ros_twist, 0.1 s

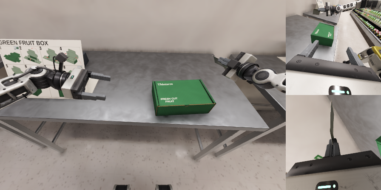R 623 -398 183, 96 18 -21, -27 42 -86, 0. L 418 141 193, 3 -97 -25, -100 -3 1, 92. Base. Head 0 48. Camera 119 0 481, 67 0 -74, 0 -100 0

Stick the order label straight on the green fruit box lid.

right_twist: {linear: {x: 0.002, y: 0.048, z: -0.008}, angular: {x: 0.04, y: -0.01, z: 0.15}}
right_gripper: {position: 0.000}
left_twist: {linear: {x: 0.000, y: 0.000, z: 0.000}, angular: {x: 0.00, y: 0.00, z: 0.00}}
left_gripper: {position: 0.092}
cmd_vel: {linear: {x: 0.000, y: 0.000}, angular: {z: 0.00}}
head: {pan: 0.00, tilt: 0.00}
